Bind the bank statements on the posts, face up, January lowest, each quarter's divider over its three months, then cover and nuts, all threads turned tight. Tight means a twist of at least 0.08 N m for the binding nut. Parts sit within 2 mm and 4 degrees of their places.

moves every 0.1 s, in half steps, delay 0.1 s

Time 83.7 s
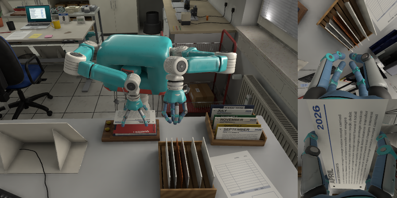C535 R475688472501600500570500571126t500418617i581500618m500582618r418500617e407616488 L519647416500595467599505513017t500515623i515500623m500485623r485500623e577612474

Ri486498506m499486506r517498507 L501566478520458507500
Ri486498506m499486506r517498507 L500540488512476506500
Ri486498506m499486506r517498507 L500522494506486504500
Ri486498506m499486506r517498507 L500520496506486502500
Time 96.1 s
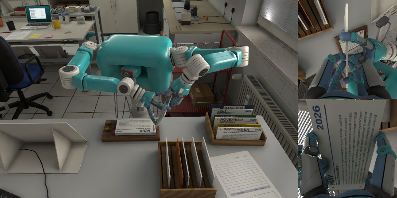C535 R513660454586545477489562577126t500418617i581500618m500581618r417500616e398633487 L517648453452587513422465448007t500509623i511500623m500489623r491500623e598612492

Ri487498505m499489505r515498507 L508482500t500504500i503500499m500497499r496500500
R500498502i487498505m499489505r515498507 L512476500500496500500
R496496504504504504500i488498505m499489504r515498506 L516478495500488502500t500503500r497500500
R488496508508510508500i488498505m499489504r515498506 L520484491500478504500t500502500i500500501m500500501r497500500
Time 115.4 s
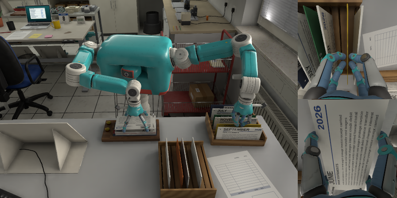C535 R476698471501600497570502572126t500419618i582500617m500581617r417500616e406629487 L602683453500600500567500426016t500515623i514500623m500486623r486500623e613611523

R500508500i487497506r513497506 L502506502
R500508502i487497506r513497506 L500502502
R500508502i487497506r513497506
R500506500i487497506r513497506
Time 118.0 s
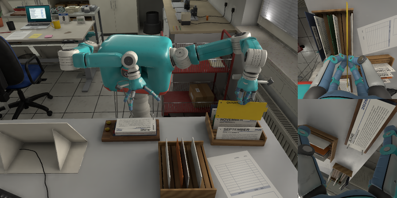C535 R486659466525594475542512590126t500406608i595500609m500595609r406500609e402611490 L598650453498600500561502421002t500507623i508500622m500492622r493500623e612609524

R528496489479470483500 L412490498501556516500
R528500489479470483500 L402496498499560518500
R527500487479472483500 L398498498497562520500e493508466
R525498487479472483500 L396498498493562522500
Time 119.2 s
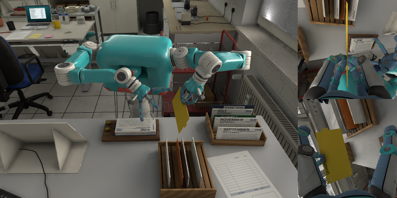C535 R504658457573561470494550586126t500406608i595500609m500595609r406500609e394629487 L534648453461592511440484422002t500507623i508500622m500492622r493500623e603619496

R520498491485478487500e502526500 L430498499485538517500
R516496495490484490500 L454498500488524512500
R510498498494492494500 L476498501494514508500
R504498500496496498500 L492498502498506504500
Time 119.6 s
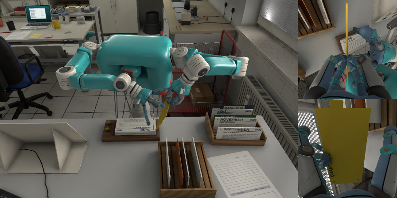C535 R509658454584550477486561578126t500406608i595500609m500595609r406500609e395634487 L517648452453587513423466447002t500507623i508500622m500492622r493500623e598622488

hold
R500496502500500500500
hold
R504500502500500498500t500505505i496500502m500495503r506500504
R520510499500500492500t500512510i489500507m500488508r512500509 L500496502
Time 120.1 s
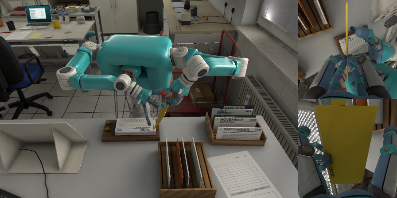C535 R509658454584549477485562577126t500406608i595500609m500595609r406500609e395635487 L517648452452587514422465448002t500507623i508500622m500492622r493500623e597623487

R530518495500498490500t500512509i489500507r512500508
R520512497500500494500t500514509i489500507m500490507r510500506
R506504500500500498500t500502501i488500508m500487508r503500501
Rt500502501i498500501m500497502r505500503
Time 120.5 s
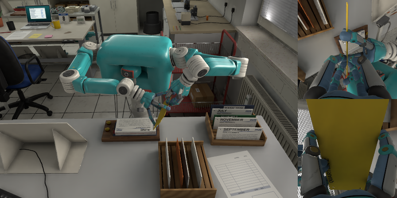C535 R513661453587544477488563577126t500416617i585500616m500584616r415500616e398639487 L517648452452587514422465448002t500507623i508500622m500492622r493500623e597623487

Rt500505503i494500503m500493503r511500506
Rt500512506i490500504m500490504r519500509 Li487501492m499513493r514501491
Rt500512505i487500505m500487505r520500508
Rt500511505r518500508
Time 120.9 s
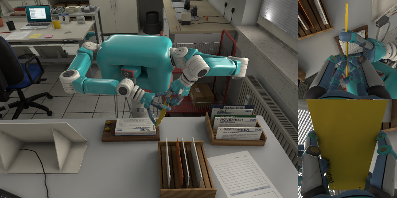C535 R513661453587543477489563577126t500418618i582500617m500582618r417500617e398639487 L517648452452587514422465448002t500507623i508500622m500492623r493500623e597623487

Rm500487505
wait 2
L500492502t500493496i491501494m499509495r510501494
L502490502t500498499i497500499m500503499r503500499
L502488502t500501500i501500500m500499500r499500500
L504486502t500502500i502500500m500498500r498500500
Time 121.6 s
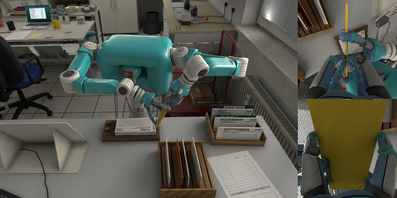C535 R513660453587543477489563577126t500418618i582500617m500581618r417500617e398639487 L517648452452587514422465448003t500508623i509500622m500491623r492500623e597623488

L508480500t500503499i503500499m500497499r497500499
R500500504502502502500i489499505m499489505r518499507 L516476501500498500500t500505500i503500499m500497499r495500500
R496498506504506504500 L530478507502488500500t500505500i505500499m500496499r494500500
R488496508508510508500 L547482516506476500500t500504500i503500500
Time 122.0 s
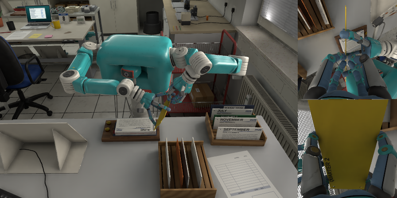C535 R513661454587544477489562578126t500419618i582500617m500581617r418500617e398639487 L520644452451586513423465446011t500512623i513500622m500487623r489500623e598622488

R476494513517520513500i488499506m499487506r516499507 L567490527512462498500i502500501
R467492517523530519500 L583496535516450495500m500499501
R459492524529538525500 L594498542516442493500t500501501
R453492526533542529500 L600498544518438491500
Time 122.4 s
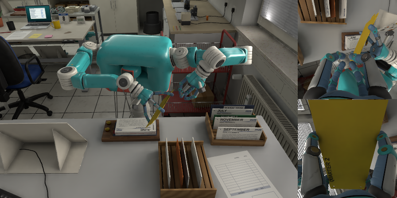C535 R507661456576558470497549587126t500419618i583500617m500582617r418500617e396634487 L536643457451587505444473422017t500515623i516500623m500484623r485500623e607617503

R451494526535544529500 L600496544518438489500
R451496526535546529500 L602498544518438487500
R453498526535544531500e518446505 L602510544519438485500e490452606
R453504526535544531500 L600526544519438483500e484460593
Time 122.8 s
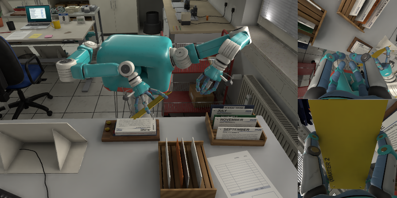C535 R496661462550580467520526594126t500419618i583500617m500582617r418500617e397624487 L558643466459591495486488402018t500516623i516500623m500484623r485500623e612604531

R453518524535544529500 L600548540517440481500e479464577
R453534522537544529500 L600570540517440477500
R453554522537544529500 L600586540519440475500
R455566522533542529500 L598594540517444475500
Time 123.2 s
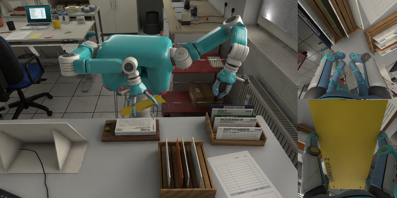C535 R485668467522596480548507587126t500419618i583500617m500582617r418500617e401617488 L581656475477597492531500405018t500516623i516500623m500484623r485500623e608596549

R459572518529536525500 L590588536515450475500
R469570515525530521500 L577576533515456475500
R478558511517520513500 L557554524511468482500
R490542506508510506500 L535532513506480488500
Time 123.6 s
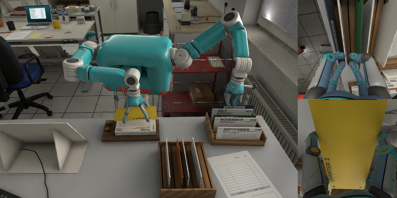C535 R477682471504600497567500574126t500419618i582500617m500582617r418500617e405623487 L598673482494600498561502420018t500516623i516500623m500484623r485500623e604591550

R494524502 L514512507
R498508500 L504502504
hold
hold
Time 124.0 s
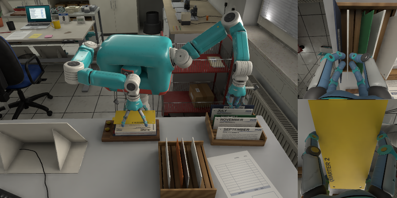C535 R475689472501600501570499571126t500419618i582500617m500582617r418500617e405627487 L603678484500600500567500426018t500516623i516500623m500484623r485500623e604590548

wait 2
Ri487499506r515499507
R502500500498498500500
R502502498496498500500
R502502498
R500500500498500500500
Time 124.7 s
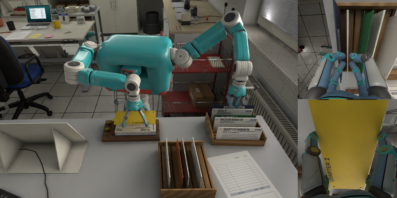C535 R476689472501600499570500572126t500419618i582500617m500581618r418500618e405627487 L603678484500600500567500426018t500516623i516500623m500484623r485500623e604590548

R500502500
R500506500
R500508502
R500508502
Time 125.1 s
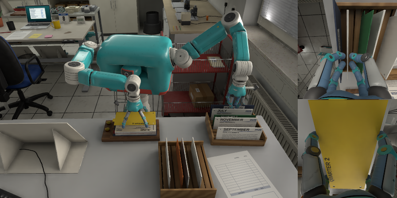C535 R476690471501600498570501572126t500419618i582500617m500581618r418500618e405627487 L603678484500600500567500426018t500516623i516500623m500484623r485500623e604590548

R500508502
R500508502
R500508502 L500502500
R500508502 L498504500
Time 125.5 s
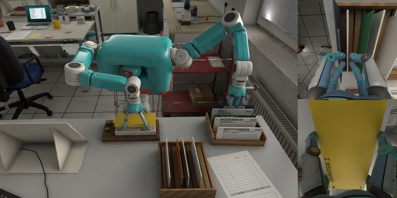C535 R476693471501600498570500572126t500419618i582500617m500581618r418500618e405629487 L603678484500600500567500426018t500516623i516500623m500484623r485500623e604590548

R500508500 L498506500
R500508502 L500508498
R500506502 L500508498
R500506502 L500508500
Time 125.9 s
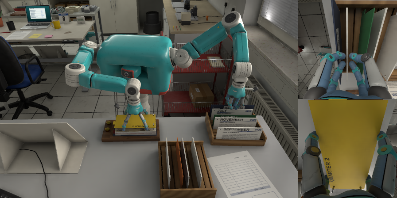C535 R476695471501600498570500572126t500419618i582500617m500581618r418500618e405630487 L603680483500600500567500426018t500516623i516500623m500484623r485500623e605591547

R500506502 L500510502
R500506500 L500510502
R500506500 L500508500
R500506500 L500508500
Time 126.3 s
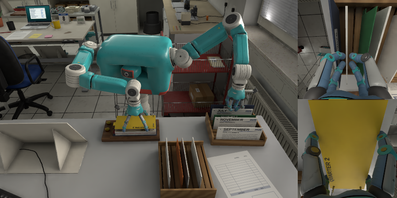C535 R476697471501600499570500572126t500419618i582500617m500581618r418500618e405631487 L603682483500600500567500426018t500516623i516500623m500484623r485500623e605591545

R500506502 L500506500
R500506502 L500504502
R500508502
R500506500 L500500502
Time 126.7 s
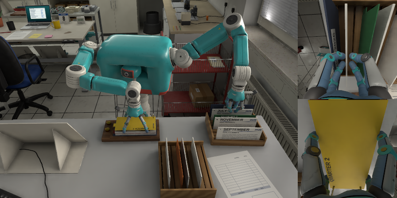C535 R476699471501600498570501572126t500419618i582500617m500581618r418500618e406632487 L603684483500600500567500426018t500516623i515500623m500485623r485500623e606592545

R500502502i487499506r515499506
R500500502 Li501500500
hold
Lm500499500
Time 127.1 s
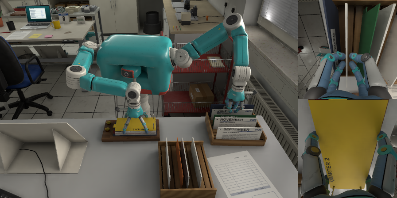C535 R476700471501600498570501572126t500419618i582500617m500581618r418500617e406633487 L603684483500600500567500426018t500516623i515500623m500485623r485500623e606592544

R500496502t500505502i493499503m500493503r508499503 Lt500494500i496500501m500505500r504500501
R500494502t500501500i499500500m500499500r501500500
R500492502t500499499i501500499m500501499r499500499 Lt500494500i495500500m500505500r505500500
R500490500t500498499i503500499m500502499r498500499 Lt500494499i494500499m500506499r507500499
R500486500t500497498i503500498m500503498r497500498 Lt500499499m500501499r507500499
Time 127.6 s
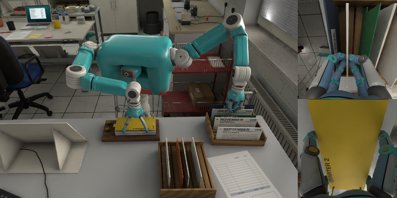C535 R476699472501600498570500572126t500417617i584500616m500583616r416500616e406633487 L603684483500600500567500426008t500510624i512500624m500488624r489500624e606592544

R500480500t500492494i507500495m500507495r493500495 Lt500498499i497500499m500503499r502500499
R502464502t500487490i513500491m500513491r488500492 L500494500t500494497i492500496m500508496r507500496
R502442502498498500500t500491493i508500495m500510494r491500494 L500490502t500490495i486500492m500514493r512500493
R504422500496496498500r496500497 L500476502t500488494i483500490m500517491r515500491e498500512
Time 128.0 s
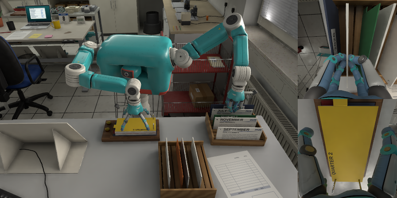C535 R476693471501600498570501572126t500407609i595500609m500593610r406500610e405630487 L603684483500600500567500426006t500509624i510500624m500490623r491500623e606592544

R508408498492490494500 L500452502t500489494i484500491m500515491
R514402495488482488500m500499500 L500428502i485500491
R520400493481474485500 L498406502
R522406491477470483500 L498394502
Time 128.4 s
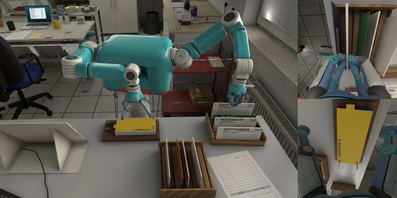C535 R478673470508599491562503578126t500405608i595500609m500595609r405500609e404620488 L603672483500600500567500426004t500508623i509500623m500491623r492500623e604590549

R524422489477468481500 L496396500500502500500e489494524
R525442487475466481500 L486410497502508502500e507514514
R525466487475466481500 L470434489502520506500e518522497
R525482487475466479500 L447458480502534510500e521522477
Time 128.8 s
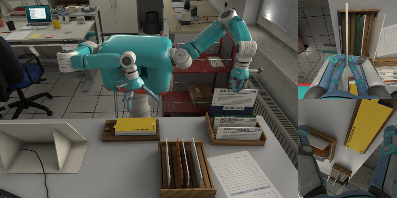C535 R484658467525594476542512590126t500405607i595500609m500593610r405500609e400613489 L600652482499600500564501423004t500508623i509500623m500491623r492500623e602589554

R525492487475468479500 L423480471501546514500e526526459
R524496487475468481500 L406494464499556518500
R525496487475466481500 L400498462499562520500
R525496487477466479500 L396498462497564520500
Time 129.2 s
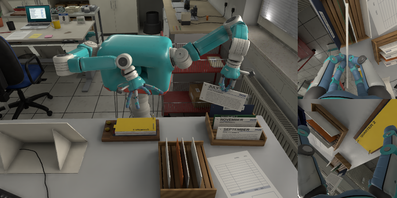C535 R490657464546583468520525595126t500405607i595500609m500593610r405500609e395617489 L582648476488599503531507405004t500508623i509500623m500491623r492500623e608595546

R523496485477468479500 L394498462493562520500
R523496485475468481500 L396498462491562522500
R525496487475466481500 L396498462489562522500
R525496487475466479500 L396498460487560523500
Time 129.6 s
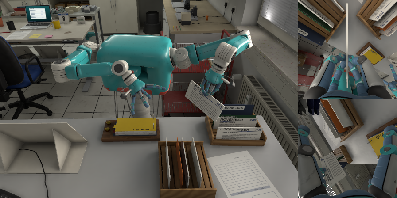C535 R496656460565569468501541591126t500405607i595500609m500593610r405500609e391625488 L559648467475596507482503402004t500508623i509500623m500491623r492500623e612606526

R525496487475468479500 L396498462485558523500
R524496489477470483500 L396498462481558525500
R520498491483476487500 L398498462479558525500e460546410
R522502491488484488500 L402496464481554523500
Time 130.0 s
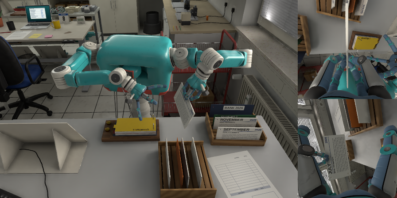C535 R502655457580554474488557581126t500405607i595500609m500593610r405500609e389634488 L535648459462592510442485420004t500508623i509500623m500491623r492500623e608620503

R528510491494490494500 L415496469481546521500
R532514495498496498500 L437498479485534517500
R528514497 L461498488490522510500
R518508497 L480498495494510506500
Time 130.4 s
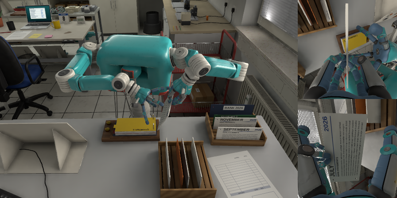C535 R508658455584549477485561578126t500405607i595500609m500593610r405500609e393638487 L518648453453587513423467445004t500508623i509500623m500491623r492500623e598628487

R508502500
R502498502498500500500
L500496502
hold
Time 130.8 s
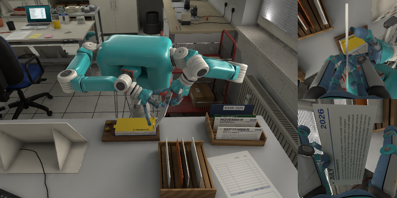C535 R509659455584549477485562577126t500405607i595500609m500593610r405500609e396639487 L517648453452587513423465448004t500508623i509500623m500491623r492500623e596629485

R508502500500500496500t500507505i493500504m500492505r508500505
R524510497502498490500t500511509i489500508m500488509r512500509
R528512495502498490500t500511508i489500507m500488508r512500508e518522501
R516504497t500512508i490500506m500487508r511500507e512504500
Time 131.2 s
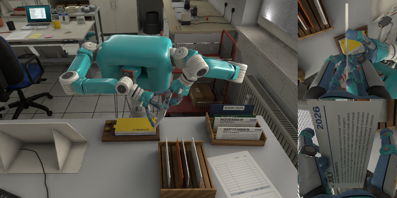C535 R512660454586546478487562577126t500410612i590500613m500588614r411500613e397641487 L517648452452587513423465447004t500508623i509500623m500491623r492500623e596629485

R504502502498500498500t500498498i487500508m500494503r501500500
Rt500501500i497500502m500496502r505500503
R502500502t500505502i493500503m500491504r511500505
Rt500511506i490500504m500487506r519500509
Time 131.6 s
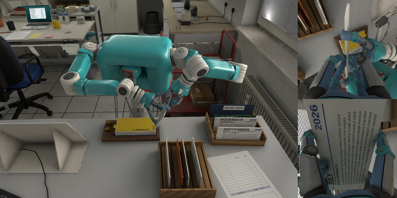C535 R514661453587544478488563577126t500415615i582500618m500581618r414500615e398642487 L517648452452587513423465447004t500508623i509500623m500491623r492500623e596629485

Rt500511506i487500505m500485506r520500509
hold
Rm499485506
Rm499485506
Rm499486506
Lt500494497i492500496m500508496r508500496
L500492502t500499500i499500500m500501500r501500500
Ri489499505m499485506r518499508 L502490502t500501500i501500500m500499500r499500500
Rt499509505i490499505m499486506r518499508 L504488502t500503500i502500500m500498500r497500500
Rt499509505i490499505m498486506r518499508 L506484502t500504499i503500499m500497499r496500499
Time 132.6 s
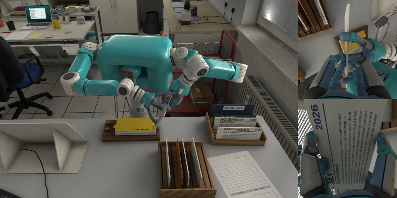C535 R514661453587543478489563577126t500417616i580500618m500580618r417500616e398642487 L517648452452587513423465447007t500509624i511500624m500489624r491500624e596629485

Rt499509505i489499505m498486506r518499508 L510478500t500506500i504500499m500496499r494500500
R498498502502502502500i489499505m498485506r518499508 L512476496500496500500t500504500i504500499m500496499
R492496504506506506500t499509504i488499505m498485506r517499507 L514480491500484502500i502500499m500497499r497500500
R484494511512514510500t499509504i488499505m498485506r517499507 L512486490500470504500i501500500m500499500
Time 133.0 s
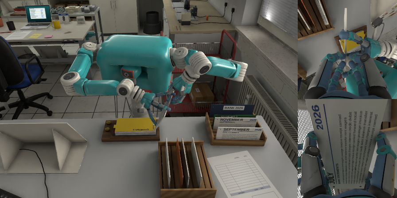C535 R513661453587544477489562578126t500417617i581500618m500581618r417500617e399642487 L519644452451587513423465447017t500515624i515500623m500485623r486500623e596627486

R475492517519524515500t499509504i489499505m498485506r517499507 L509494486500456506500m500501500
R463492522525534521500t499508504i489499505m498485506r517499507 L509498480500446508500
R455492524531540527500t499508504i489499505m498484506r517499507 L509498476502440510500
R453494526535544529500t499508504i489499505m498484506r517499507 L507496476504438510500
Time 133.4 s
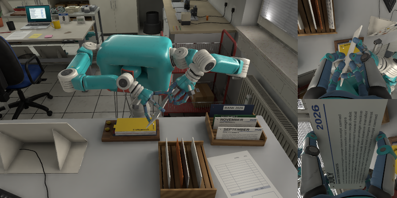C535 R509661456579554472494552585126t500418617i581500618m500581618r417500617e396636487 L521643448447585500441463429018t500515624i516500623m500484623r485500623e601625492

R451494524535544531500t499508504i489499505m498485506r517499507 L507498476504436510500
R453496526535544531500t499509504i489499505m498485506r517499507 L507498474506436510500
R453498526535544529500t499509504i489499505m498485506r517499507 L509496474508436512500
R453508526535544529500t499508504i489499505m498485506r517499507 L509496474508436512500
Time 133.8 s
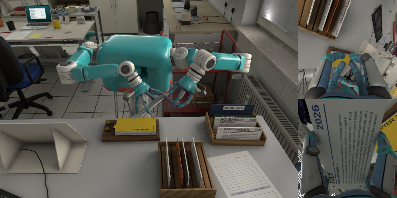C535 R498661461555577467516529594126t500417617i581500618m500581618r417500617e398625487 L522643442447581477483463409018t500515624i516500623m500484623r485500623e604622497

R453522524535544531500t499508504i489499505m498484506r517499507 L507498476508438510500
R453542524535544531500t499508504i489499505m498484506r517499507 L505498476510438510500
R453560522535544529500t499508504i489499505m498484506r517499507 L505496474512436512500
R455568520533540527500t499508504i489499505m498485506r517499507 L507496472514436511500
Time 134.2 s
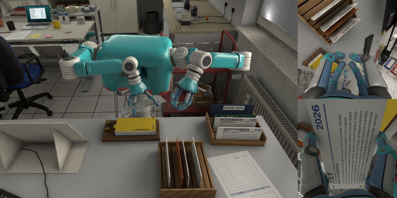C535 R485667467522595480547508588126t500417617i581500618m500580618r417500617e402621487 L524643434458580457536471411018t500515624i516500623m500484623r485500623e604621496

R463570518527534523500t499508504i489499505m498485506r517499507 L507496472514438509500
R473566513521526517500t499509504i489499505m498484506r517499507 L507498474516438509500
R482552509512514512500t499509504i489499505m498484506r517499507 L505498474518438511500
R492534504506506506500t499508504i489499504m498484506r517499507 L507496472518438511500
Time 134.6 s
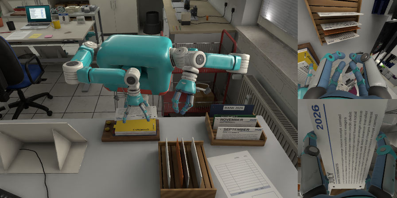C535 R477683471503600498568500573126t500417617i581500618m500580618r417500617e404628487 L526643428474583450575484435018t500515624i516500623m500484623r485500623e599620490

R498516504t499508504i489499504m498484506r517499507 L507496472518438509500e463492463
R500504502t499508504i489499505m498484506r517499507 L507496474520440509500e461488466
Rt499508504i490499505m498484506r517499507 L505498474520440511500
Rt499508504i490499505m498484506r517499507 L507510472522440511500
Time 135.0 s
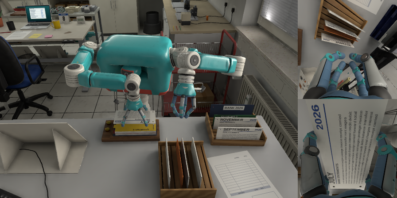C535 R475688472500600501570499571126t500417617i581500617m500580618r417500617e405630487 L528643421491589455597498475018t500515624i516500623m500484623r485500623e590619482

Rt499509504i489499505m498484506r517499507 L507530470524442509500
Rt499509504i489499505m498484506r517499507 L507552470524442509500
Rt499508504i489499505m498484507r517499507 L507574470524442511500
Rt499508504i489499505m498484507r517499507 L509588472526444511500
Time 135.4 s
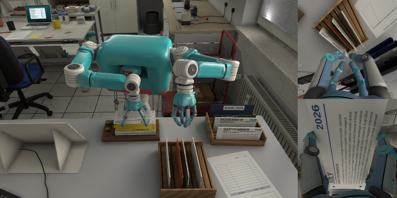C535 R475688472500600501570499571126t500418617i581500617m500580618r417500617e405630487 L529648415500595468599505515018t500515624i516500623m500484623r485500623e581621475

Rt499508504i489499505m498484507r517499507 L509594472526444509500
Rt499508504i489499505m498483507r517499507 L507588474524450509500
Rt499508504i489499505m498483506r517499507 L505572478520460507500
Rt499508504i489499505m498483506r517499507 L505550486516470505500
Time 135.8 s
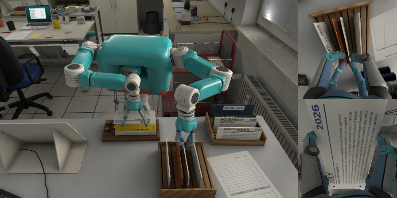C535 R475688472500600501570499571126t500418617i581500617m500581618r418500617e405630487 L531671408502600492580503559018t500515624i516500623m500484623r485500623e573630469

Rt499508504i489499505m498484506r517499507 L502524492508484504500e482528493
Rt499508504i489499505m498484506r517499507 L502508498502494502500e492526496
Rt499509504i490499505m498484507r517499507 L502502500
Rt499509504i490499505m498484507r517499507
